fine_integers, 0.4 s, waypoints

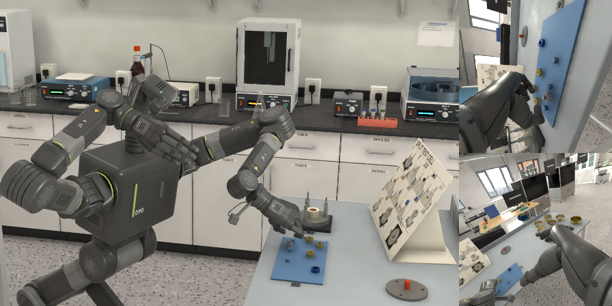R 369 -140 372, 52 63 -58, 82 -56 13, 96, tips 15 -12 123, 21 106 124, 4 106 125, -13 107 122, -28 104 102. L 488 199 45, 2 60 -80, -100 4 0, 16, tips 17 -25 106, 17 -69 107, 6 -43 74, -10 -40 66, -21 -39 60. Base. Camera 1323 -1306 819, -55 78 -29, 81 58 1
36898,-14019,37242,-21994,-12550,-12236,9600,1493,-1201,12307,2112,10563,12425,394,10631,12533,-1255,10666,12163,-2815,10434,10224,48815,19877,4494,-18098,18789,6062,1628,1695,-2476,10631,1723,-6904,10748,646,-4305,7384,-1002,-4034,6592,-2105,-3942,5966,0,0,0

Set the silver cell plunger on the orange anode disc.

36905,-14052,37231,-21993,-12563,-12241,9600,1492,-1200,12307,2112,10562,12425,393,10631,12533,-1256,10666,12164,-2816,10434,10224,48846,19911,1757,-18094,18793,6075,1632,1689,-2471,10630,1725,-6910,10744,647,-4306,7396,-1010,-3998,6519,-2076,-3946,5981,0,0,0
